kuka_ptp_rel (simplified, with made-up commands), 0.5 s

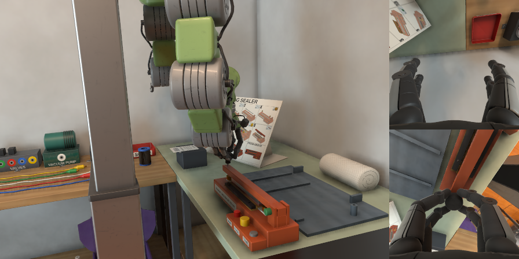R joints -62 -9 45 78 119 149 -25, 264 155 137, 0 0 -100, -90 -45 0, 10, tips 19 -13 146, 18 13 145, -18 14 145, -18 -15 146. L joints 80 23 61 38 129 136 42, 184 770 328, 5 25 -97, -99 12 -2, 126, tips 18 74 147, 18 -74 147, -18 -74 147, -18 74 147. Torso joints 816. Base. Camera -116 -852 472, 25 94 -22, 96 -27 -6

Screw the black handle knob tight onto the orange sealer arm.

R: PTP_REL {A1 0.03, A2 0.42, A3 -1.57, A4 0.50, A5 1.26, A6 -1.53, A7 1.22}
R: GRIP(0.0)
R: SET_thumb({thumb_x -0.5, thumb_y 0.6, thumb_z -1.6})
